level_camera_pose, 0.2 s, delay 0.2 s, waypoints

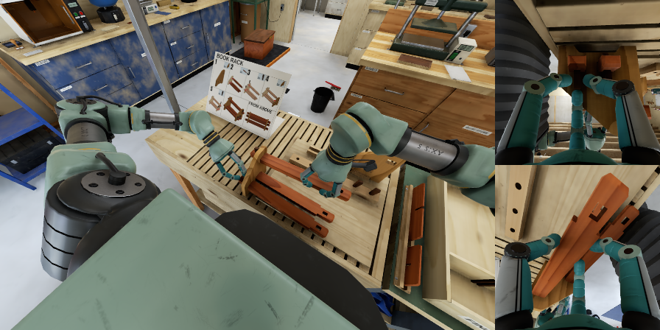R 218 454 257, 4 100 6, -59 7 -80, 41, tips 0 -35 147, 20 15 145, -20 15 144. L -25 531 346, 62 64 -46, 26 38 89, 20, tips 0 18 146, 15 -9 147, -15 -9 147. Base. Camera 614, 0 81 59, 100 0 0
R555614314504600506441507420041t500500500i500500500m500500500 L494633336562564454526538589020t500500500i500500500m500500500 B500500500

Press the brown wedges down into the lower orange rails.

R555613314504600506441507419026t500514496i498489497m499492499 L494635336562564454526539589019i499501500
